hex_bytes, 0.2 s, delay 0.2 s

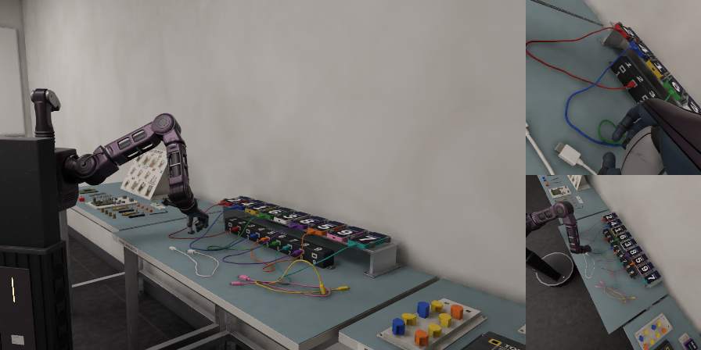R -244 490 1571, 0 100 0, 51 0 86, 8, tips 14 25 90, 15 54 91, 6 36 63, -8 34 56, -18 33 50. Base. Camera 569, 0 17 99, 100 -1 0

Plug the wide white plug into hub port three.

7FE80B901800800800E79800800800800800800800800800800800800800800800800800800
